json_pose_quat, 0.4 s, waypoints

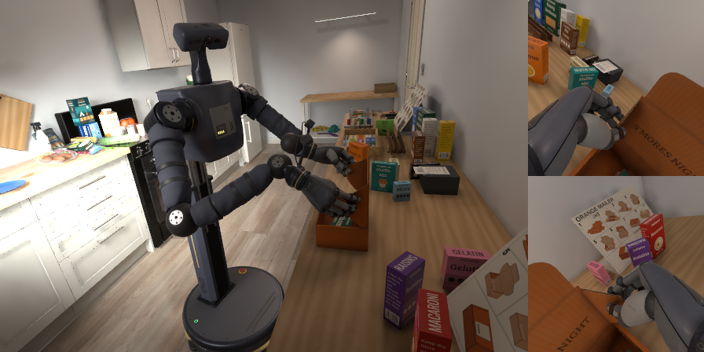R 654 -150 1026, 65 54 -54, 64 -76 1, 0, tips 15 38 123, 26 50 125, 4 52 125, -13 53 122, -27 49 109. L 585 65 1029, 80 -30 -53, -35 -94 0, 6, tips 16 -37 125, 23 -61 127, 4 -56 125, -12 -56 122, -27 -54 109. Base. Camera 842 -834 1401, -52 77 -38, 85 52 -10
{"right": {"position": [0.654, -0.150, 1.026], "rotation": [0.160, -0.824, -0.304, -0.451], "gripper": 0.000, "thumb": [0.015, 0.038, 0.123], "index": [0.026, 0.050, 0.125], "middle": [0.004, 0.052, 0.125], "ring": [-0.013, 0.053, 0.122], "little": [-0.027, 0.049, 0.109]}, "left": {"position": [0.585, 0.065, 1.029], "rotation": [0.086, 0.860, -0.154, 0.478], "gripper": 0.006, "thumb": [0.016, -0.037, 0.125], "index": [0.023, -0.061, 0.127], "middle": [0.004, -0.056, 0.125], "ring": [-0.012, -0.056, 0.122], "little": [-0.027, -0.054, 0.109]}, "base": [0.000, 0.000, 0.000]}

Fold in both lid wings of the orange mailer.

{"right": {"position": [0.654, -0.148, 1.026], "rotation": [0.161, -0.824, -0.304, -0.451], "thumb": [0.017, 0.062, 0.113], "index": [0.020, 0.038, 0.119], "middle": [0.005, 0.044, 0.121], "ring": [-0.012, 0.047, 0.119], "little": [-0.028, 0.049, 0.109]}, "left": {"position": [0.583, 0.038, 1.027], "rotation": [0.107, 0.853, -0.193, 0.473], "gripper": 0.037, "thumb": [0.015, -0.019, 0.124], "index": [0.021, -0.076, 0.124], "middle": [0.004, -0.074, 0.126], "ring": [-0.012, -0.072, 0.121], "little": [-0.027, -0.073, 0.110]}}
